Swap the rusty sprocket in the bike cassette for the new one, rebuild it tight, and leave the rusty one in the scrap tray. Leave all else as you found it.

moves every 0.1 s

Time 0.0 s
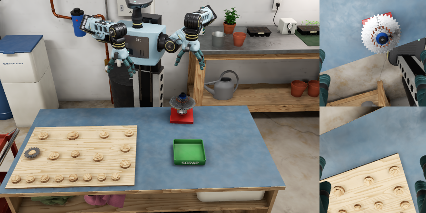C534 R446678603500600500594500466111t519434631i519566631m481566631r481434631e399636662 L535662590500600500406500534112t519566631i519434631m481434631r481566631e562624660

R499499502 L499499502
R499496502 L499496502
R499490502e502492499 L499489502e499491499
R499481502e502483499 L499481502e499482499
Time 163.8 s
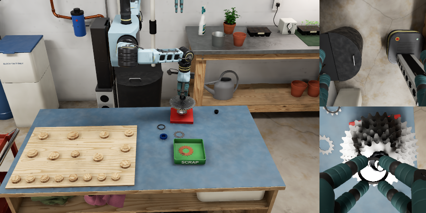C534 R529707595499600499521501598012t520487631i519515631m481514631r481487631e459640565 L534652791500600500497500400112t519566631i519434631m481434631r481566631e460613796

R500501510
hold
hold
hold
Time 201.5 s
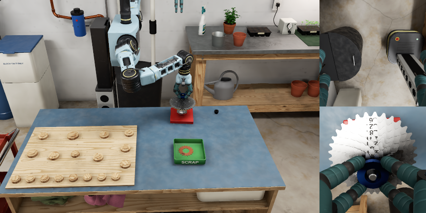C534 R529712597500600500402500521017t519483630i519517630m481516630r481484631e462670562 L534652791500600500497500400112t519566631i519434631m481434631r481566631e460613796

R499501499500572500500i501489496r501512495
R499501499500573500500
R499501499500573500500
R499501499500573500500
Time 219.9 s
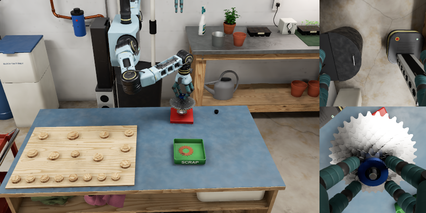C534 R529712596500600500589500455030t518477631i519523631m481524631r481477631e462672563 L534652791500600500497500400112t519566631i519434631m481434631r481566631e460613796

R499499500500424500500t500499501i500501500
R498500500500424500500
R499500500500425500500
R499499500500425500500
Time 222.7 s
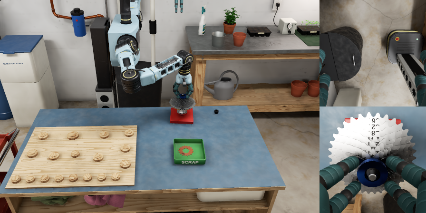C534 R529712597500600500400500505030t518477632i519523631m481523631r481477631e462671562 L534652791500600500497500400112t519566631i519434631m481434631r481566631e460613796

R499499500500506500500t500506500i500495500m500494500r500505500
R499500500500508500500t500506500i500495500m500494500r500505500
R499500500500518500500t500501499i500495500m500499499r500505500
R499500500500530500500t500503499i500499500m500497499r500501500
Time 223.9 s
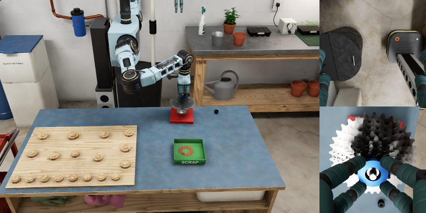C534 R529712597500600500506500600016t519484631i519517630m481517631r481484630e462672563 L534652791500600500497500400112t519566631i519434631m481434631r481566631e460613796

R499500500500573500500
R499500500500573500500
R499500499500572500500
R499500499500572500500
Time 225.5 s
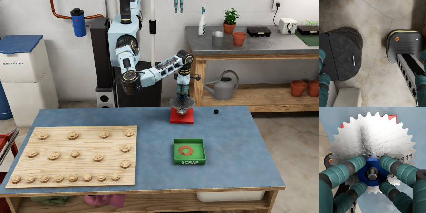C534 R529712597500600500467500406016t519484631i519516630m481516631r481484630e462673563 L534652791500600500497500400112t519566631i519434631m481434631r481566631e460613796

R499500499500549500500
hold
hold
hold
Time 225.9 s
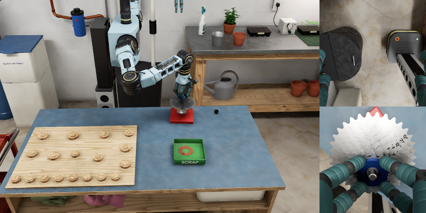C534 R529712597500600500431500428016t519484631i519516630m481516631r481484630e462674563 L534652791500600500497500400112t519566631i519434631m481434631r481566631e460613796

hold
hold
R499500499500495500500t500504499i500495498m500493498r500505498
R499500499500486500500t500499500i500501500m500501500r500501500
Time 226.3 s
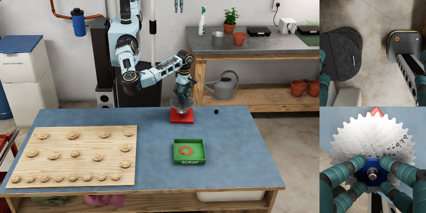C534 R529712597500600500433500426017t519483631i519516630m481517631r481483631e462674563 L534652791500600500497500400112t519566631i519434631m481434631r481566631e460613796

R499500499500466500500t500498500i500502500m500502500r500498500
R499500499500446500500t500496500i500504500m500504500r500497500
R499500500500432500500t500493500i500506500m500506500r500494500
R499500500500427500500t499493500i500506501m500507500r500494500
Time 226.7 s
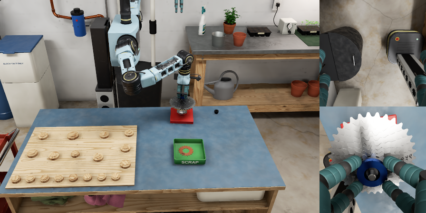C534 R529712596500600500489500401028t519477631i519521631m481522631r481478631e462674563 L534652791500600500497500400112t519566631i519434631m481434631r481566631e460613796

R499500500500425500500t499496500i500503501m500504500
R499499500500425500500t500499500r500499500
R499499500500425500500t500501500
R498499500500425500500
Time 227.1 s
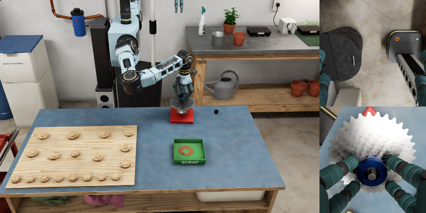C534 R529712596500600499570500428032t519476631i519524631m481524631r481475631e462673563 L534652791500600500497500400112t519566631i519434631m481434631r481566631e460613796

R498500500500424500500
R499500500500424500500i500501500
R499500500500425501500
R499499500500425501500
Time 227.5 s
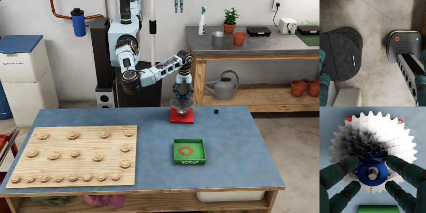C534 R529712596500600500600500509032t519476631i519524631m481524631r481476631e462672563 L534652791500600500497500400112t519566631i519434631m481434631r481566631e460613796

R499499500500425500500
R499499500500425500500
R498500500500425500500
R498500500500424500500
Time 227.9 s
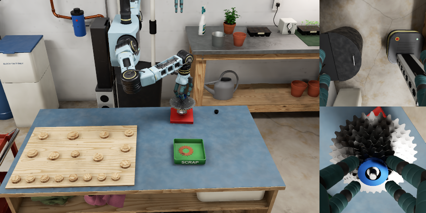C534 R529712596500600500555500583032t519476631i519524631m481524631r481476631e462671562 L534652791500600500497500400112t519566631i519434631m481434631r481566631e460613796

R499500500500424500500
R499500500500425500500
R499499500500425500500
R499499500500425500500
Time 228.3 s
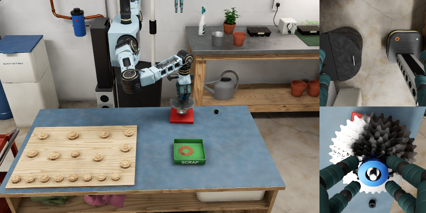C534 R529712596500600500470500595032t519476631i519524631m481524631r481476631e462671562 L534652791500600500497500400112t519566631i519434631m481434631r481566631e460613796

R499499500500425500500
R499499500499425500500
R499499500499425500500
R499499500500428500500
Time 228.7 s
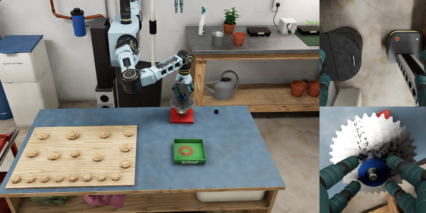C534 R529712596500600500407500537032t519476631i519524631m481524631r481476631e462671562 L534652791500600500497500400112t519566631i519434631m481434631r481566631e460613796

R499500500500449500500
R498500500500473500500
hold
hold
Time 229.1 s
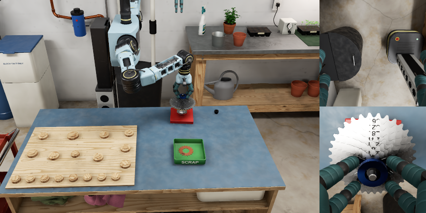C534 R529712596500600500400500504032t519476631i519524631m481524631r481476631e462671562 L534652791500600500497500400112t519566631i519434631m481434631r481566631e460613796

hold
hold
R499500500500503500500t500505500i500494500m500495500r500505500
R499500500500505500500
R499500500500507500500t500505500i500494500m500495500r500505500
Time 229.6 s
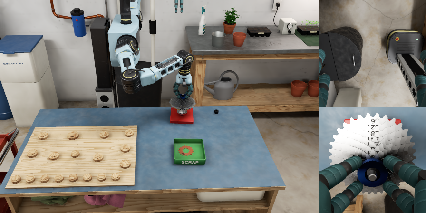C534 R529712596500600500400500507023t519480631i519520631m481521631r481479631e462671562 L534652791500600500497500400112t519566631i519434631m481434631r481566631e460613796

R499500500500509500500t500505500i500494500m500495500r500505500
R499500500500518500500t500505500i500494500m500495500r500505500
R499500500500529499500t500501499i500498499m500498499r500502499
R499500500500545499500t500504498i500493497m500493498r500506498
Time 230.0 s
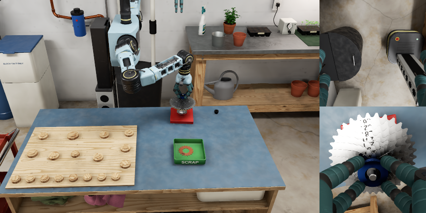C534 R529712596500600500405500531019t519482631i519517632m481519631r481482631e462671562 L534652791500600500497500400112t519566631i519434631m481434631r481566631e460613796

R499500500500559500500t500507497i500488495m500488496r500511496
R499499500500567500500t500509497i500487495m500486495r500513496
R499499500500571500500
R499500500500572500500
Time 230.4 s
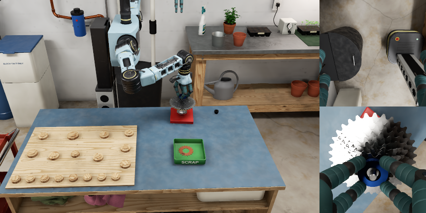C534 R529712597500600500454500589015t519484630i519516631m481517631r481483631e462671562 L534652791500600500497500400112t519566631i519434631m481434631r481566631e460613796

R499500500500572500500
R499500500500572500500
R499500500500572500500
R500500500500572500500
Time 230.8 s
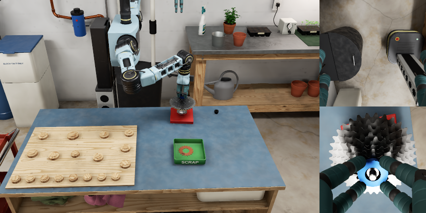C534 R529712597500600500537500593015t519484630i519516631m481517631r481483631e462672563 L534652791500600500497500400112t519566631i519434631m481434631r481566631e460613796

R500500500500572499500
R499500500500572499500
R499500500500572499500
R499500499500572500500
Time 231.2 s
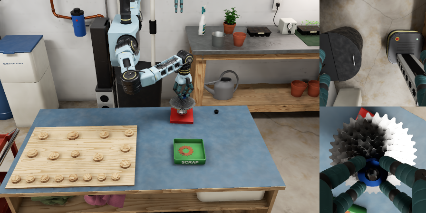C534 R529712597500600500594500534015t519484630i519516631m481517631r481483631e462672563 L534652791500600500497500400112t519566631i519434631m481434631r481566631e460613796

R499500499500571500500
R499500499500572500500
R499500499500572499500
R499500499500572499500
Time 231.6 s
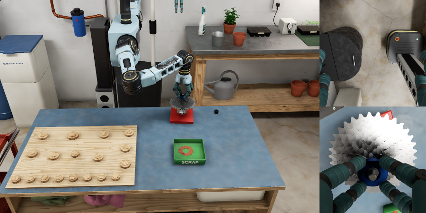C534 R529712597500600500588500452015t519484630i519515631m481517631r481484631e462673563 L534652791500600500497500400112t519566631i519434631m481434631r481566631e460613796

R499500500500568499500
R499501500500548500500t500503499i500494498m500494498r500505498
R499502500500526500500t500502500i500493498m500494498r500506498
Rt500503499i500492497m500492497r500507497
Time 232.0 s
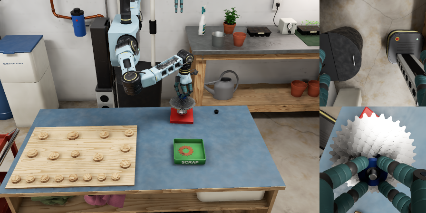C534 R529712597500600500552500415008t519488629i519512630m481515630r481486630e463674563 L534652791500600500497500400112t519566631i519434631m481434631r481566631e460613796

Rt500504499i500491497m500491497r500508497
Rt500504499i500490496m500490497r500509497
hold
R498502499500506500500t500506498i500487494m500487495r500512495
R498502499501514500500t499506497i500486493m500486494r500514494
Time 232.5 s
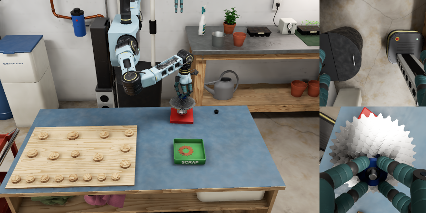C534 R529712597500600500549500413007t519489629i519512630m481514630r481486630e463674563 L534652791500600500497500400112t519566631i519434631m481434631r481566631e460613796

R498502499501522500500t499507497i500485493m500485494r500515494
R498502499500526500500t499508496i500483492m500483493r500516493
R498502499500528500500m500482492r500517492
R497502499500529499500t500508496i500482491m500479491r500518492
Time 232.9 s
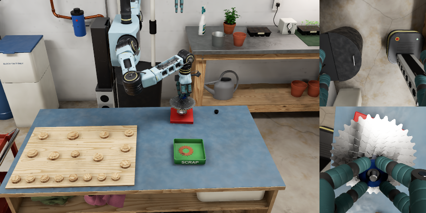C534 R530712597499600500524500403003t519491628i519510630m481517630r481485630e463674563 L535652792500600500497500400112t519566631i519434631m481434631r481566631e459613796

R497502499500526499500t500508496i500482490m500478490r500520491
R496502499t500507497i500482490m500477490r500522490
hold
Ri500484490
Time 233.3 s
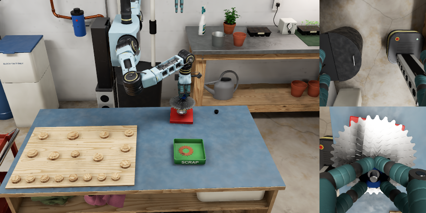C534 R530712597499600500508500400000t519495626i519508630m481517630r481485629e463674563 L535652791500600500497500400112t519566631i519434631m481434631r481566631e459613797

hold
hold
R496502499500513499500
R496502499500521499500
R496502499499520499500r500521491
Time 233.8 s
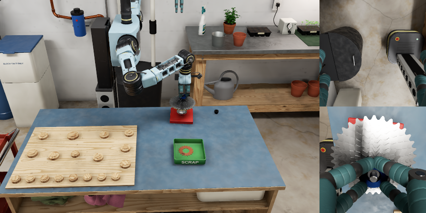C534 R530711597499600500498500400000t519495626i519507629m481517630r481485630e463674563 L535652791500600500497500400112t519566631i519434631m481434631r481566631e459613797

R495503500t500503499
Rm500477490
hold
hold
Rt500504498
